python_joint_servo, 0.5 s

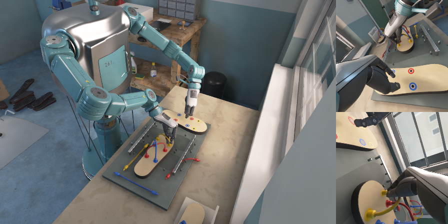R joints 85 26 -113 104 19 -80 85, 529 -142 68, 20 -35 -91, 97 17 15, 0, tips 12 42 126, 16 56 127, 6 44 65. L joints 57 25 -57 80 71 -62 -19, 526 64 74, -13 -8 -99, -50 86 0, 9, tips 15 -30 125, 16 -64 126, 7 -44 75. Torso joints 296. Base. Camera 806 -745 817, -33 68 -65, 89 46 3
right.servo_j([1.478, 0.460, -1.980, 1.817, 0.337, -1.405, 1.478])
right.gripper.move(0.000)
right.move_thumb(0.012, 0.042, 0.126)
right.move_index(0.016, 0.056, 0.127)
right.move_middle(0.006, 0.044, 0.065)
left.servo_j([0.987, 0.439, -0.986, 1.400, 1.244, -1.078, -0.325])
left.gripper.move(0.009)
left.move_thumb(0.015, -0.030, 0.125)
left.move_index(0.016, -0.064, 0.126)
left.move_middle(0.007, -0.044, 0.075)
torso.move(0.296)
base.move(0.000, 0.000, 0.000)

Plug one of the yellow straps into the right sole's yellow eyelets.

right.servo_j([1.478, 0.459, -1.976, 1.814, 0.349, -1.404, 1.470])
right.move_thumb(0.016, 0.054, 0.122)
right.move_index(0.018, 0.042, 0.123)
right.move_middle(0.006, 0.043, 0.068)
left.servo_j([0.988, 0.439, -0.986, 1.400, 1.244, -1.079, -0.325])
left.move_thumb(0.015, -0.029, 0.125)
left.move_index(0.015, -0.065, 0.126)
left.move_middle(0.007, -0.044, 0.074)
